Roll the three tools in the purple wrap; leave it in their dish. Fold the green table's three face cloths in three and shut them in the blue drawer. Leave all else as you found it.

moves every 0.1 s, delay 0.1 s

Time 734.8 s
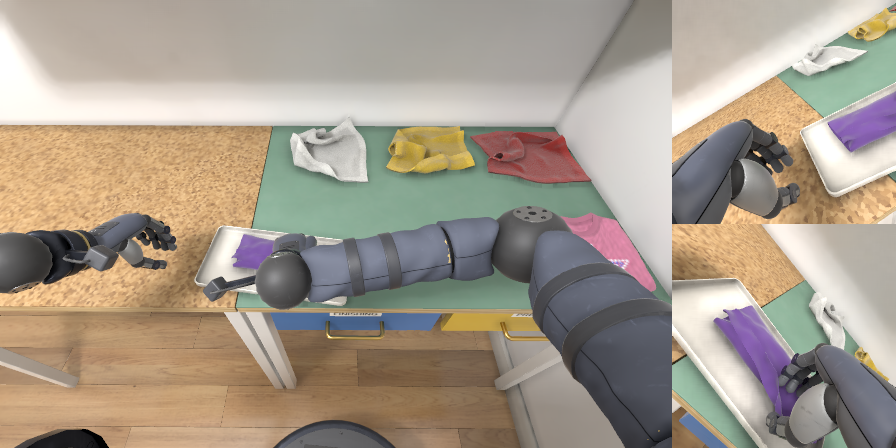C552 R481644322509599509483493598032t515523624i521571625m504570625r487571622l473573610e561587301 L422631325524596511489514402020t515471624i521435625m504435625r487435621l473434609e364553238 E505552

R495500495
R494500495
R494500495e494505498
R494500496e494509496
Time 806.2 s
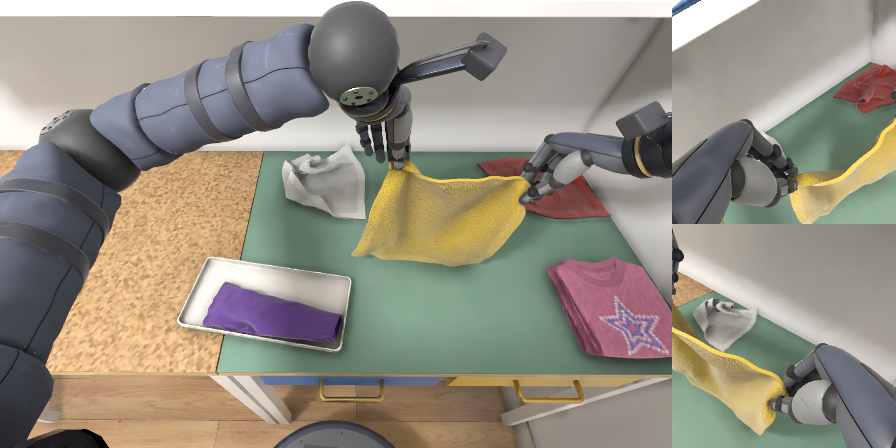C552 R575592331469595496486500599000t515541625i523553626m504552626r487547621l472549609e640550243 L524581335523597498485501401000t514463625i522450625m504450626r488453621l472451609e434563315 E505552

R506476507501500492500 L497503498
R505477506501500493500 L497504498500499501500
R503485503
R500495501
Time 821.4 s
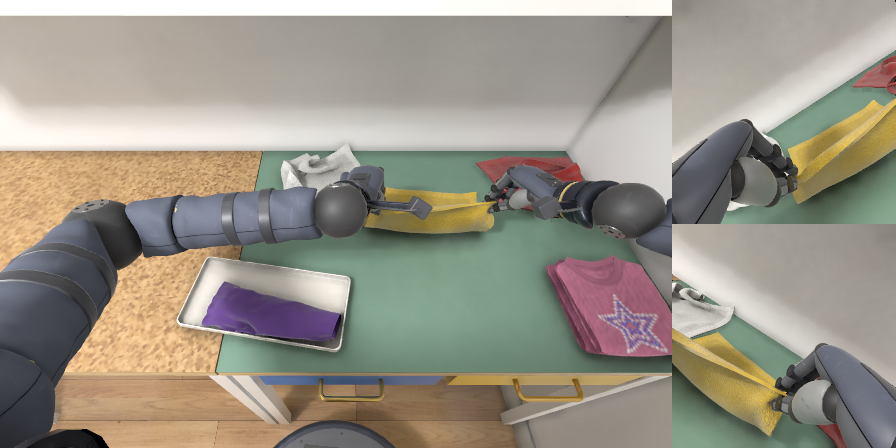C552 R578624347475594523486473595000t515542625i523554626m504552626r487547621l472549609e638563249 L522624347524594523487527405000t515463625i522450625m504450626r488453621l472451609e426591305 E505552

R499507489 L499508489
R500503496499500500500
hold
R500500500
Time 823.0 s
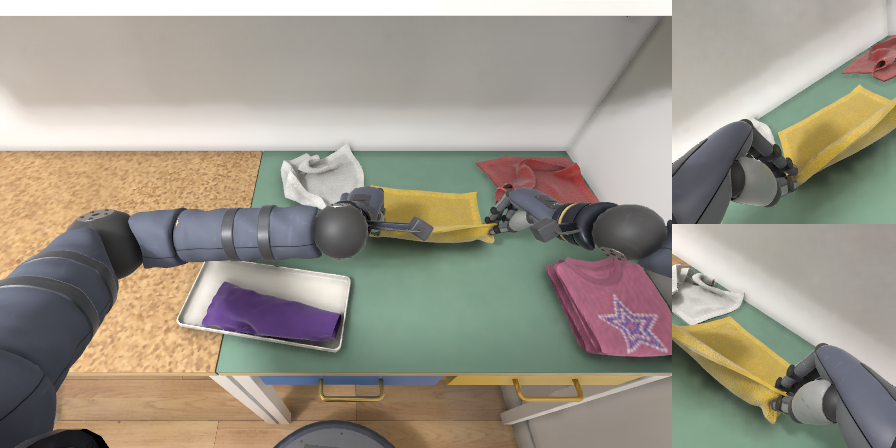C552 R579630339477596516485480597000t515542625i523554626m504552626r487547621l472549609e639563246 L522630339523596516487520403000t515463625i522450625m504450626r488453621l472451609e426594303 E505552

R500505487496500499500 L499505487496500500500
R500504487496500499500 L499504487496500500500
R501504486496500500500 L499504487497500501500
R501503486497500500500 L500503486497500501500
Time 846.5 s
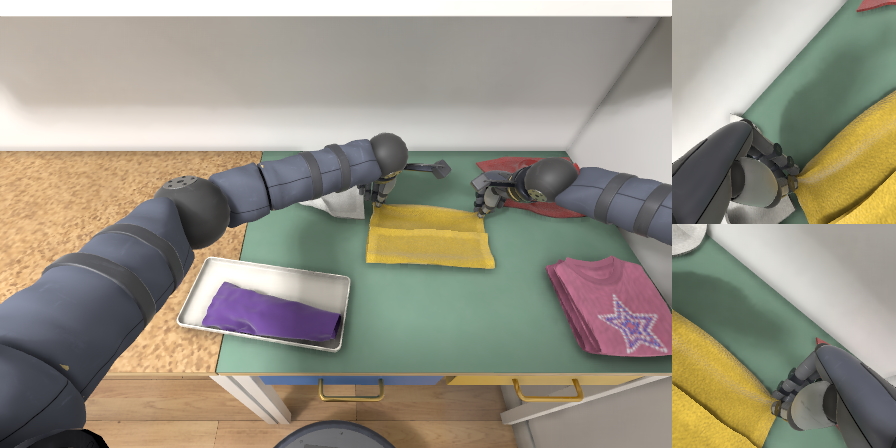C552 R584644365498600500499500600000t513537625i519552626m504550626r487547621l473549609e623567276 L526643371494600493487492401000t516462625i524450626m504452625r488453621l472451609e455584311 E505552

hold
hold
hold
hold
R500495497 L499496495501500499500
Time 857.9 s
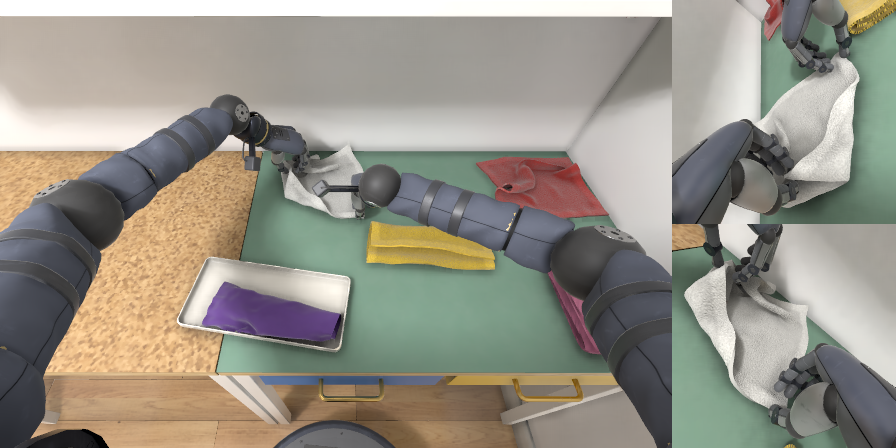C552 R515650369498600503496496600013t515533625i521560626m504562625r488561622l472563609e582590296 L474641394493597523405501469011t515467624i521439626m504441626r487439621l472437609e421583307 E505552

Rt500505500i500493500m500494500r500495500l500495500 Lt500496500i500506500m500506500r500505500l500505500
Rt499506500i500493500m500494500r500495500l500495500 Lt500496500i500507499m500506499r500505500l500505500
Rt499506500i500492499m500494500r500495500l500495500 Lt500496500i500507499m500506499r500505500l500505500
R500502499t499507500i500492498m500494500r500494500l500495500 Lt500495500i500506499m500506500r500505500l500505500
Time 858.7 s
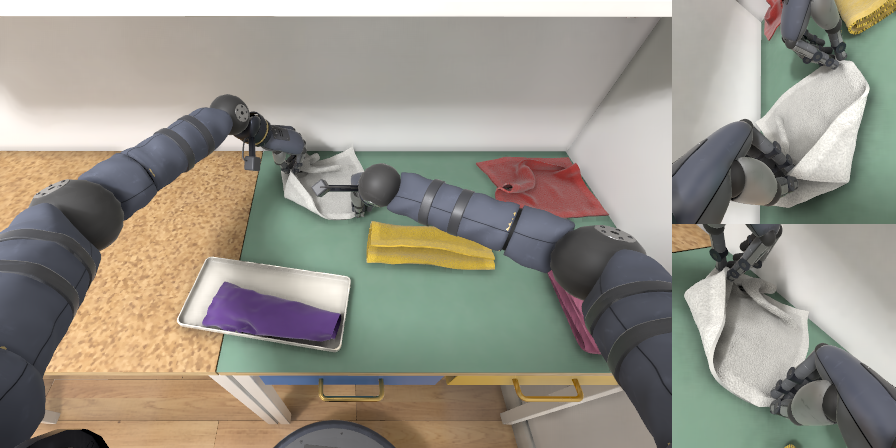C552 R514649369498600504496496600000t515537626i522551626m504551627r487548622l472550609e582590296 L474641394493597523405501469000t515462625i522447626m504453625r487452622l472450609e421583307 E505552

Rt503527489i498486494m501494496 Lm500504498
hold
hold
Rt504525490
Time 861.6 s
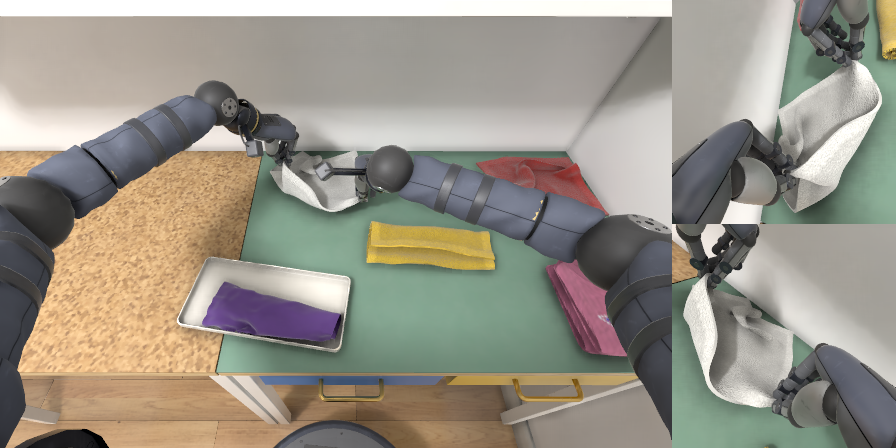C553 R515634368494599510495490599000t513539625i519553626m504551625r487547622l472549609e589584296 L470627387495599515419505441000t515459624i523448626m504456624r487453622l472451609e405577302 E505552

R503480498503498501500 L492486488499485493500
R503481498503499501500 L492487488499485493500
R503483497503499502500 L491488487499486493500
R503485497503499502500 L491490487499487494500
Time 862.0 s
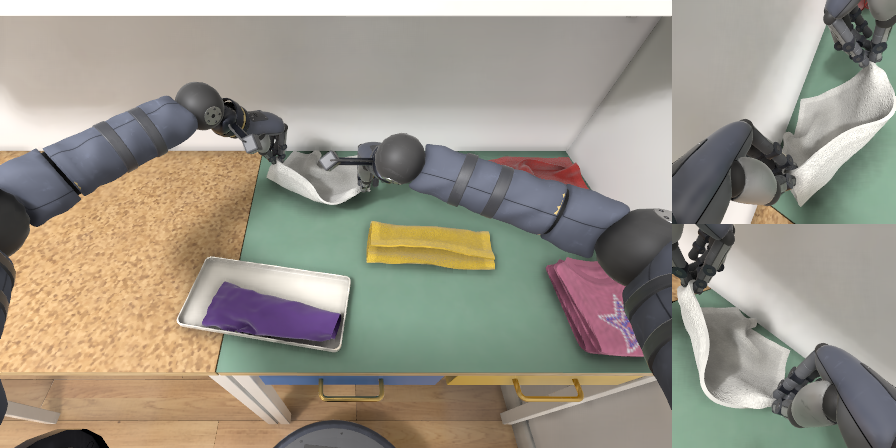C552 R516626368492599514493485599000t513539625i519553626m504551625r487547622l472549609e592581296 L468622383501599514433511427000t515458624i523448626m504456624r487453622l472451609e399575298 E505552

R502491498502499501500 L495495492499491496500
L498498497
hold
hold
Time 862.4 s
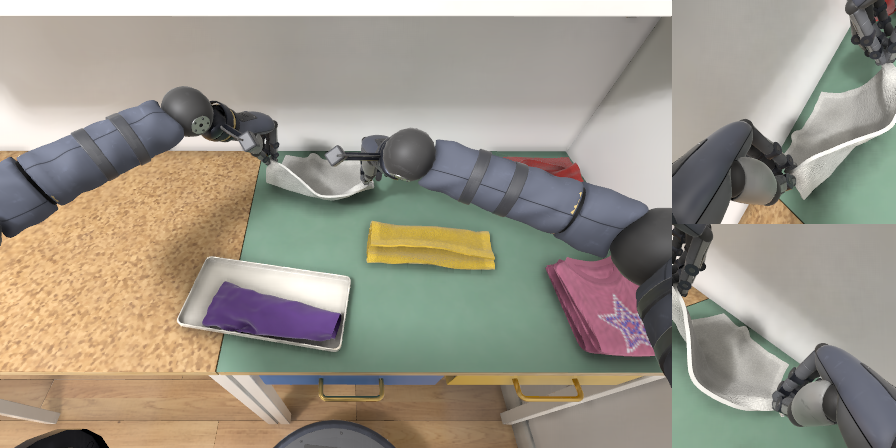C552 R517622367490598517492482598000t514542625i519550625m504552626r487547622l472549609e595580295 L465619379506599514444515419000t515458624i523448626m504455624r487453622l472451609e394575295 E505552

hold
hold
L501500500
hold
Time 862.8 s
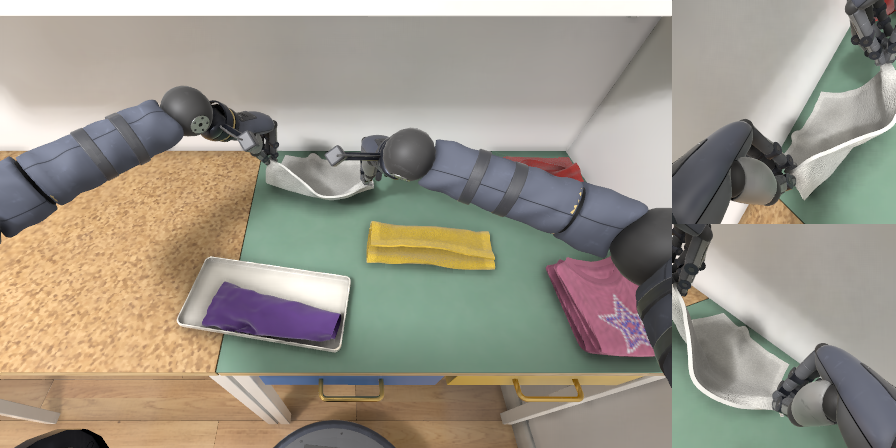C552 R517622367490598517492482598000t514542625i519550625m504552626r487547622l472549609e595580295 L465619379506599514444514419000t515458624i523448626m504455624r487453622l472451609e394575294 E505552

R499497501501500501500 L498498500501499499500
R497488504504500501500 L493490500502495495500
R495480507506501502500e497499502 L488484501504491492500
R494477509506501502500 L487482501504490491500
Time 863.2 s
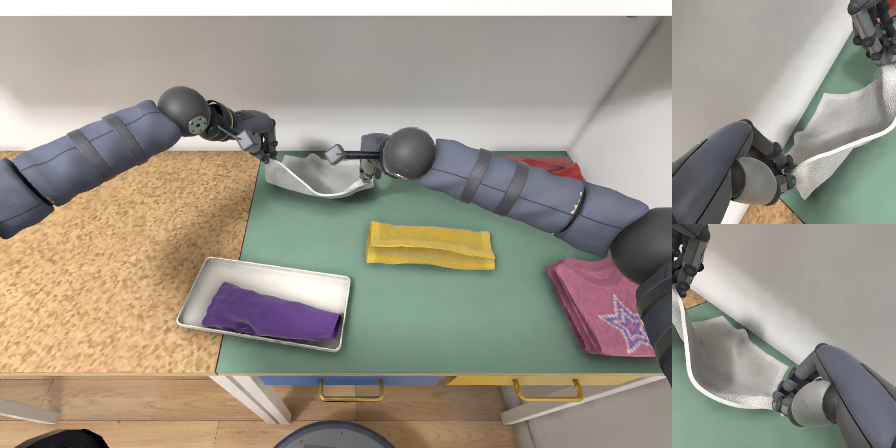C553 R516620368489598519492480598000t514542625i519550625m504552626r487547622l472549609e595580295 L464618379508598515447517417000t515458624i523448626m504455624r487453622l472451609e393575293 E505552

R495479509506501502500 L488482502504491490500
R496479510507501503500 L489483503504491490500
R496480511507500503500 L489482503505491491500
R495480511507499502500 L490482503505491493500
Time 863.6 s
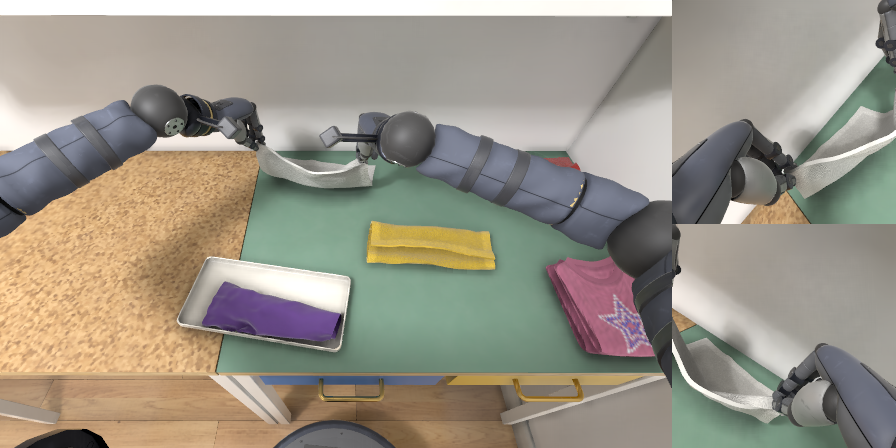C553 R514609373486594530495469595000t514542625i519550625m504552626r487547622l472549609e593578297 L459609381520595525465531412000t515458624i523448626m504455624r487453622l472451609e387575286 E505552

R495480511507498502500 L491482503506492494500
R496480512507497502500 L491482504507493496500
R497480513508496502500 L491482504507494497500
R497481513508496502500 L492481505507495497500
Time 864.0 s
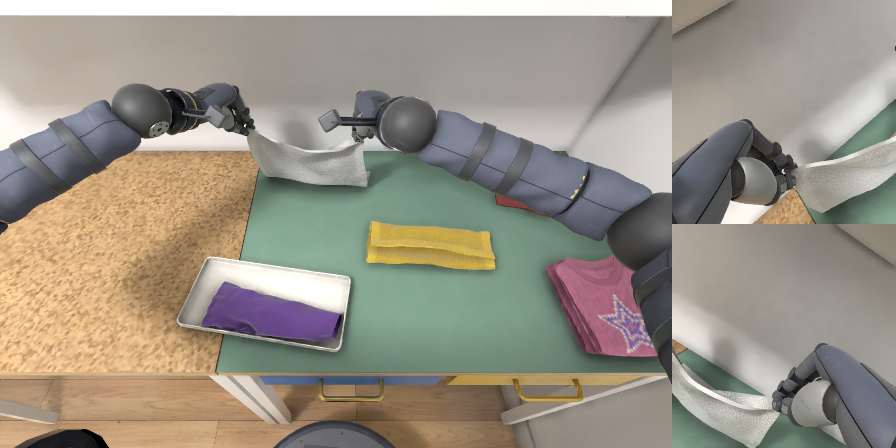C552 R512600379482590539493459591000t514542625i519550625m504552626r487547622l472549609e593576298 L455601383524590536478542412000t515458624i523448626m504455624r487453622l472451609e384576283 E505552

R497482513508496502500 L492481506507495497500
R496482514508495502500 L493481506507494497500
R497485512507496502500 L494484505507495498500e498498498
R499492507 L497491503504497499500e499498499
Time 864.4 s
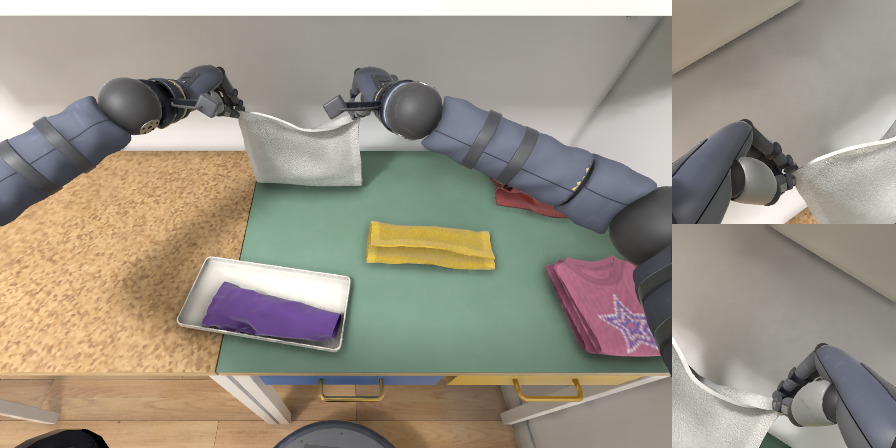C552 R510592385476584548488449585000t514542625i519550625m504552626r487547622l472549609e593574298 L451592386525584548487552415000t515458624i523448626m504455624r487453622l472451609e383576282 E505552

hold
hold
hold
hold
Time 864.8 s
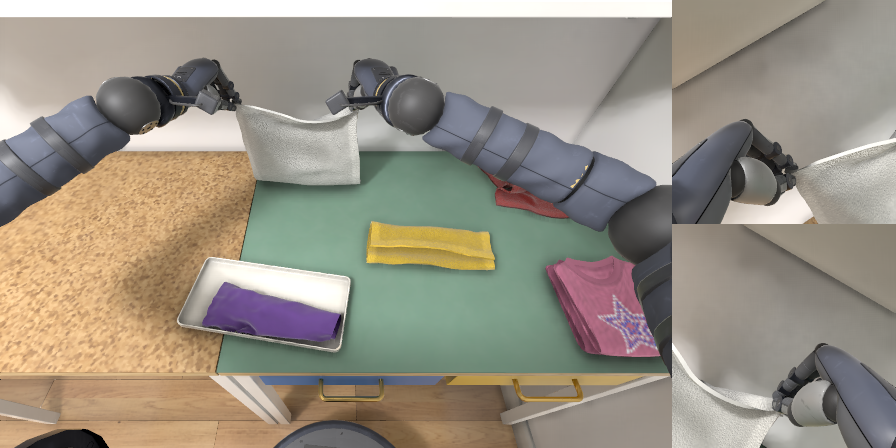C552 R509591386475583549488447584000t514542625i519550625m504552626r487547622l472549609e592574298 L451591386524583550489553416000t515458624i523448626m504455624r487453622l472451609e383576282 E505552

hold
hold
hold
hold
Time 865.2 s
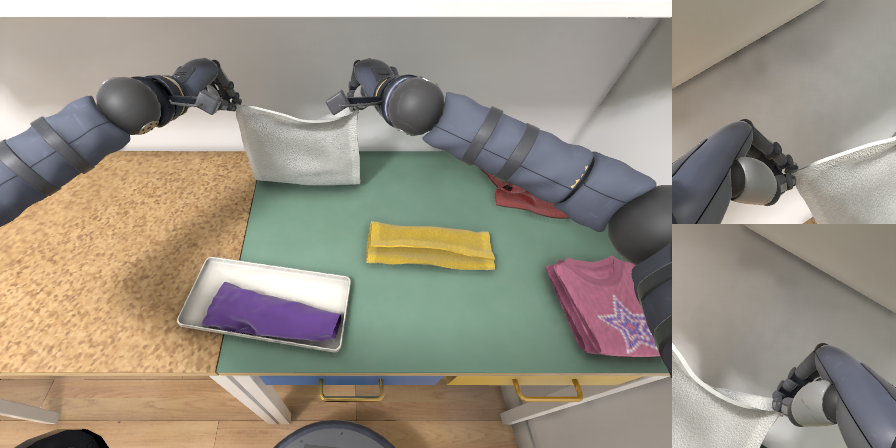C552 R510591386475583549488447584000t514542625i519550625m504552626r487547622l472549609e592575298 L451591386524583550489553416000t515458624i523448626m504455624r487453622l472451609e383576282 E505552

hold
hold
hold
R495502493 L493503493
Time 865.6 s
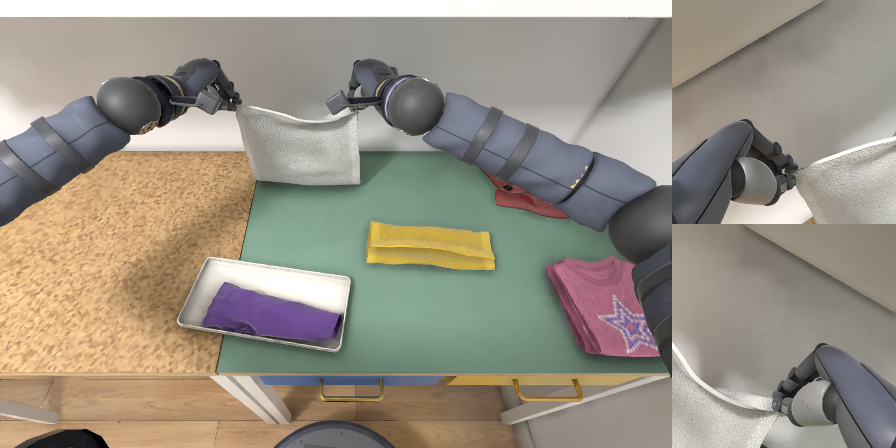C552 R510591386475583549488447584000t514542625i519550625m504552626r487547622l472549609e592575298 L451591386524583550489553416000t515458624i523448626m504455624r487453622l472451609e383576282 E505552

R490506487 L486506487
R491510484499499499500 L489510484498500500500
R497512484497500499500 L496512484497500500500
R501515485496500500500 L501515484496500500500
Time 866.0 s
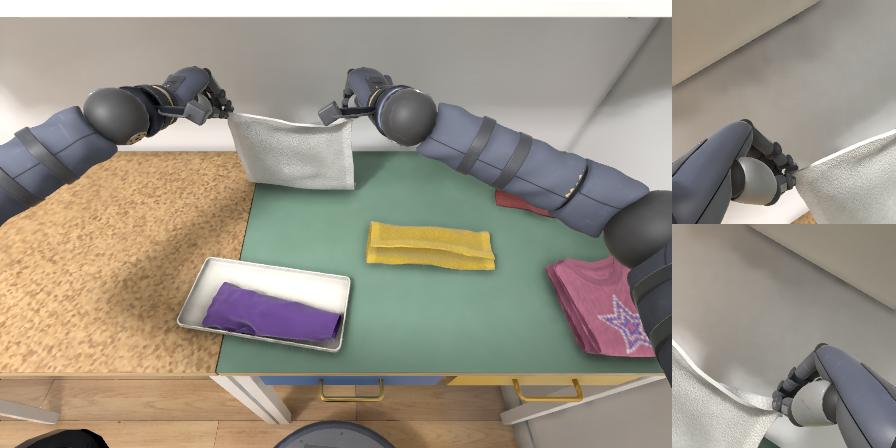C552 R507594381475584548487448584000t514542625i519550625m504552626r487547622l472549609e593577298 L447594381524584548489552415000t515458624i523448626m504455624r487453622l472451609e380576276 E505552

R502518484496500500500 L502517484496500501500
R502517483496500499500 L502517484496500501500
R501515483496500499500 L501516484496500500500
R500516484496500499500 L500516484496500500500
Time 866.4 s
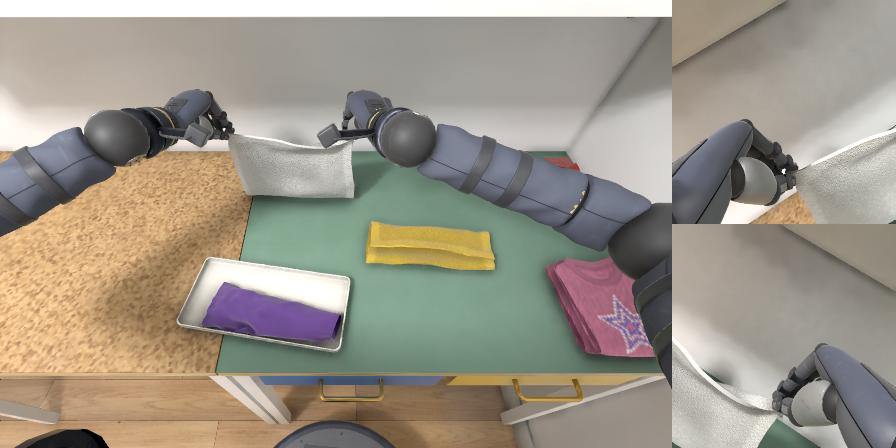C553 R507601374476587543487453587000t514542625i519550625m504552626r487547622l472549609e595580295 L447602374523587544488547412000t515458624i523448626m504455624r487453622l472451609e377576273 E505552

R500516484496500499500 L500516483496500501500
R500515484496500500500 L500516483496500501500
R500516483496500500500 L500516483496500500500
R500516483497500499500 L500515484497501500500
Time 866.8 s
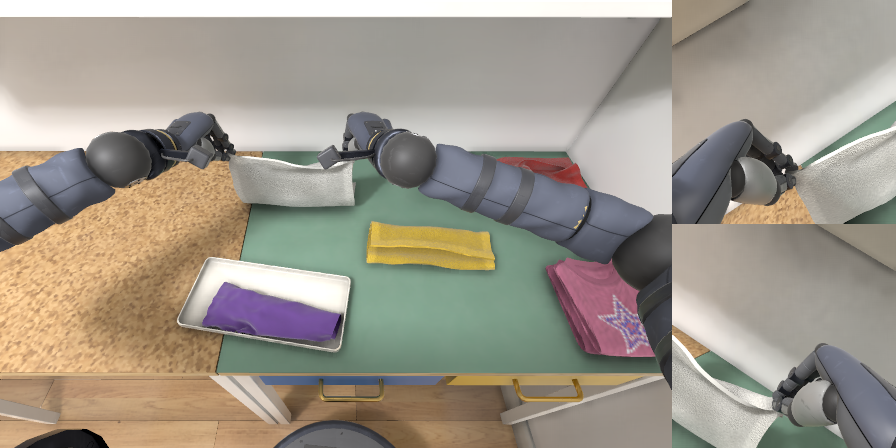C552 R507609366477590538487459590000t514542625i519550625m504552626r487547622l472549609e597583293 L447609366523589538488542410000t515458624i523448626m504455624r487453622l472451609e375577269 E505552

R500515484497500499500 L500515484497501501500
R500516484496500499500 L500516484496500501500
R500516484496499500500e502510494 L500516484496500501500
R500516484496500500500 L501516484496500500500
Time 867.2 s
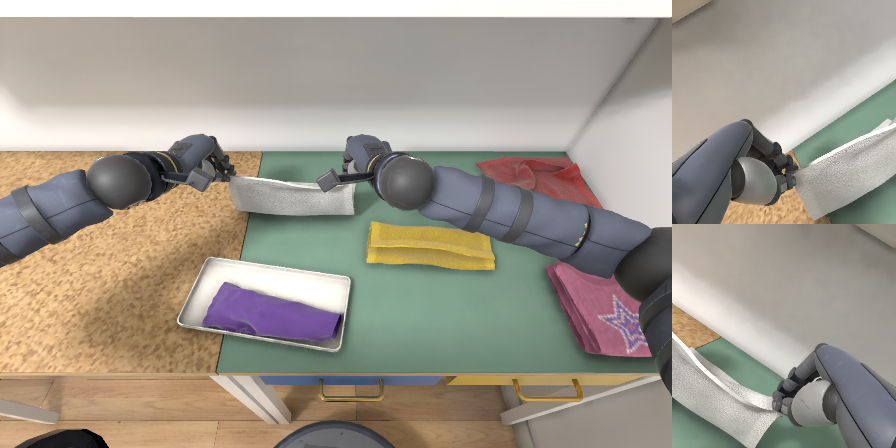C552 R507616359478592533486463592000t514542625i519550625m504552626r487547622l472549609e598587291 L447616359522592534487537408000t515458624i523448626m504455624r487453622l472451609e374577265 E505552

R500516484496500499500 L501516484496500500500
R500516484496500499500 L500516485496500501500
R500516484496500500500e503503497 L499516485496500501500
R500516485496500500500e503500498 L500516484496500501500
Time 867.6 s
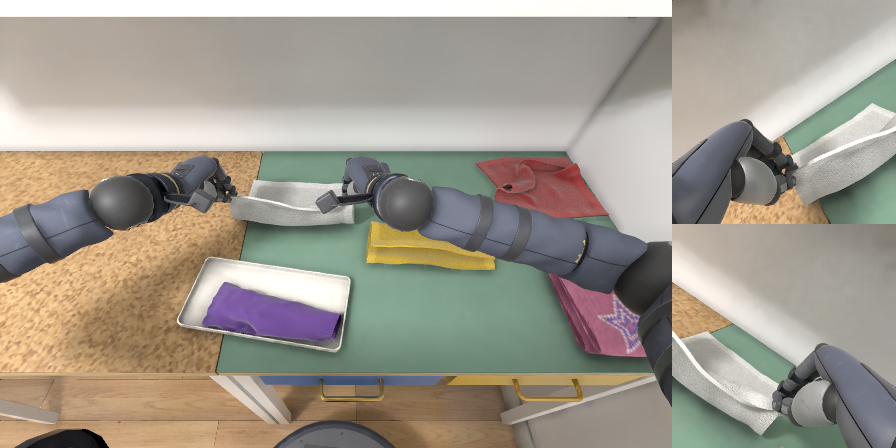C552 R507623352478594528486469594000t514542625i519550625m504552626r487547622l472549609e599589289 L448623352521593528487531406000t515458624i523448626m504455624r487453622l472451609e373577263 E505552

R500515484496500499500e501500499 L500515483496500501500
R500514483496500499500e502501498 L500514482496500500500
R500514482496500499500e502502498 L500514482496500500500
R500513481495500499500e503503497 L501513482496500501500
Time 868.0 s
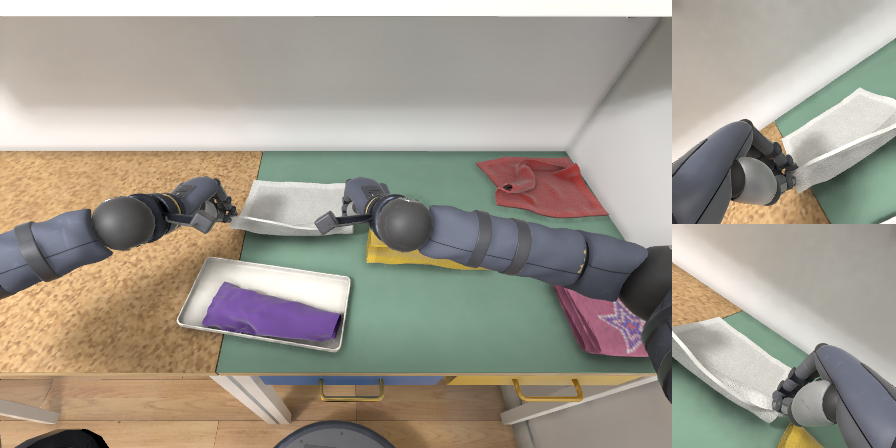C552 R508629345479595523486474595000t514542625i519550625m504552626r487547622l472549609e600590288 L447629346521595523487526404000t515458624i523448626m504455624r487453622l472451609e372577261 E505552

R500512482496500500500e502502497 L501512483496500501500
R500507490498500500500 L500507489
R500503497 L500502496499500500500t502480492
hold
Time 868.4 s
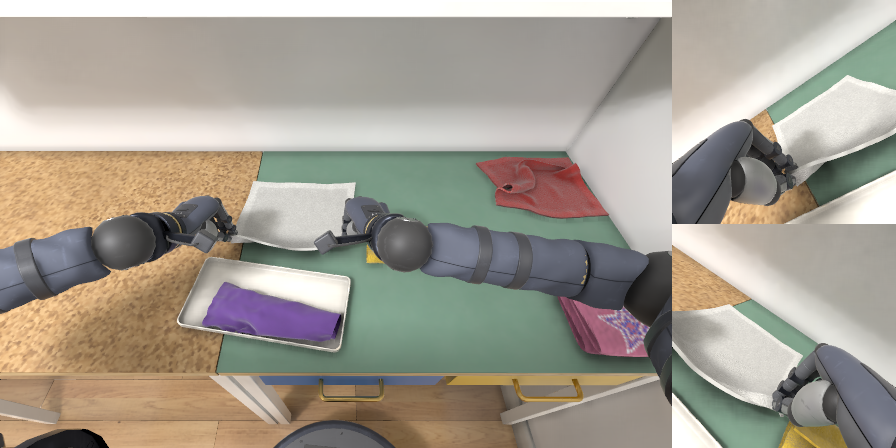C552 R508634339480596518486479597000t514542625i519550625m504552626r487547622l472549609e600591287 L448634339520596519487521403000t515458624i523448626m504455624r487453622l472451609e371577258 E505552

hold
hold
L500500500
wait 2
R500500507497500499500 L500500508497500501500
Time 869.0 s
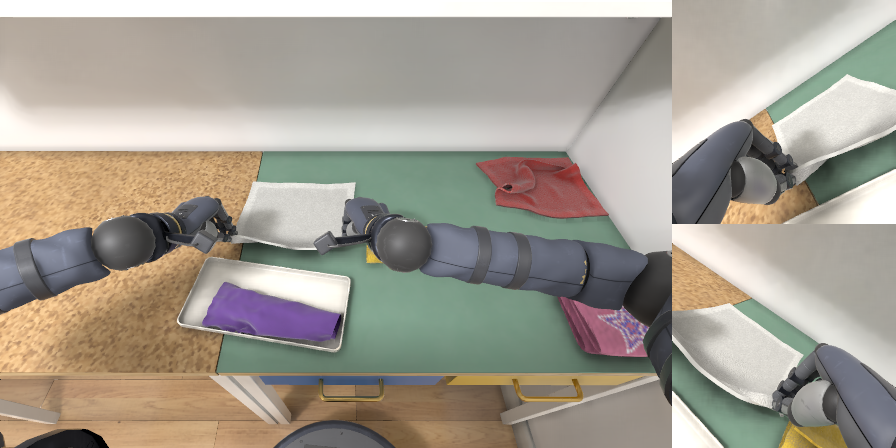C552 R508634339480596518486479597000t514542625i519550625m504552626r487547622l472549609e600591287 L448634339520596518487521403000t515458624i524447626m504455624r487453622l472451609e371577259 E505552

R500500514494500498500 L501501516495500502500
R500501518494500498500 L501501520494500502500
R500502518494500498500 L501502520493500502500
R500502517493500498500 L501502519493500502500e509502520
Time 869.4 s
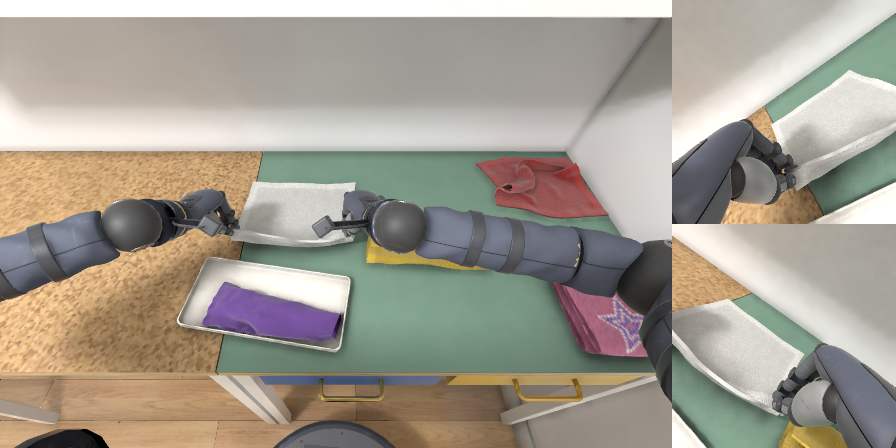C553 R508635344483598511485487598000t514542625i519550625m504552626r487547622l472549609e597587291 L448635345518598511487513402000t515458624i524447626m504455624r487453622l472451609e375579265 E505552

R500502517493500499500 L501503518493500502500
R500504517493500499500 L500504518493499502500
R500505518493500498500 L500505518493499502500
R500506517492500498500 L500506518493500502500
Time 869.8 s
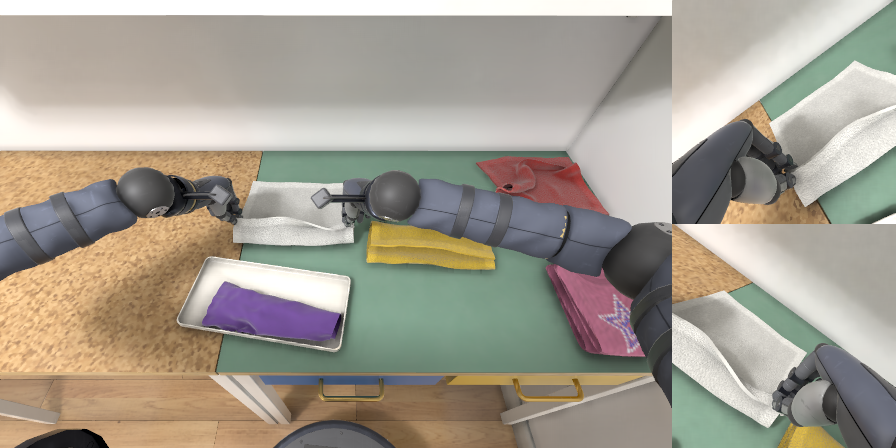C552 R507636351485599500485498599000t514542625i519550625m504552626r487547622l472549609e592584295 L448636353515599500487502401000t515458624i524447626m504455624r487453622l472451609e379580274 E505552

R500507516492500498500 L500506518493500502500
R500508516493500498500 L501508517493500501500
R500509515493500499500 L501509516493500501500
R500510515493500499500 L500510515493500501500
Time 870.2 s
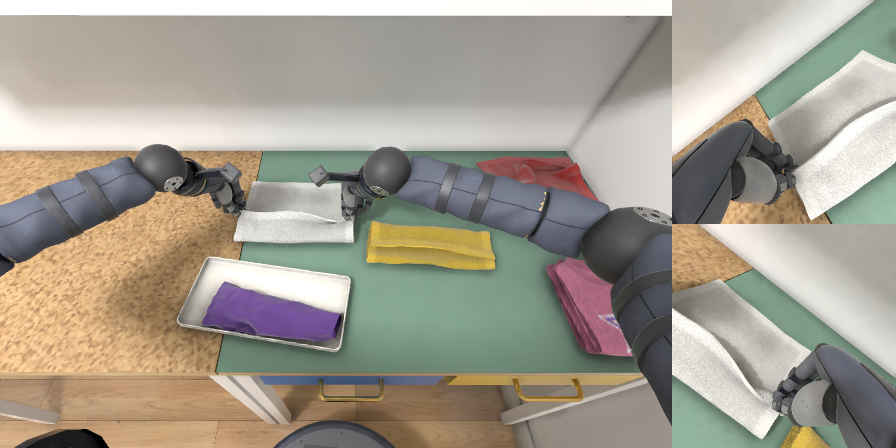C552 R508639357488599489485509598000t514542625i519550625m504552626r487547622l472549609e588582298 L448639359513599490487492401000t515458624i524447626m504455624r487453622l472451609e384582280 E505552

R500511514493500499500 L500512514492500502500
R500513512493500499500 L500513513492500502500
R500513510493500499500 L501513511493500501500
R500508506 L501509506496500501500
